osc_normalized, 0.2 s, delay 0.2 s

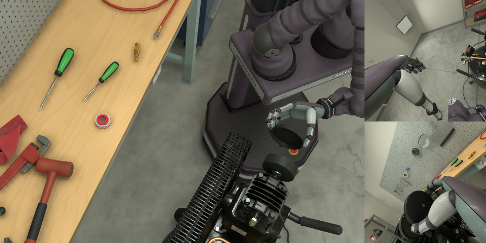R 416 -334 218, 58 -82 2, -82 -58 6, 93, tips 15 -9 140, 21 99 141, 4 98 140, -13 93 136, -27 96 121. L 481 -94 470, 0 0 -100, -100 0 0, 114, tips 15 24 137, 21 -109 141, 4 -109 141, -13 -110 136, -28 -111 118. Camera 787 -885 1345, -42 22 -88, 41 91 3

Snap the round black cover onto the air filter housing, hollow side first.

[0.017, -0.026, -0.026, 0.020, -0.009, -0.005, -0.36, 0.000, 0.000, 0.000, 0.000, 0.000, 0.000, 0.000, 0.000, 0.000, 0.000, 0.000, 0.000, 0.000, 0.000, 0.000, 0.000, 0.000, 0.000, 0.000, 0.000, 0.000, -1.00, 0.000, 0.000, 0.000, 0.000, 0.000, 0.000, 0.000, 0.000, 0.000, 0.000, 0.000, 0.000, 0.000, 0.000, 0.000]
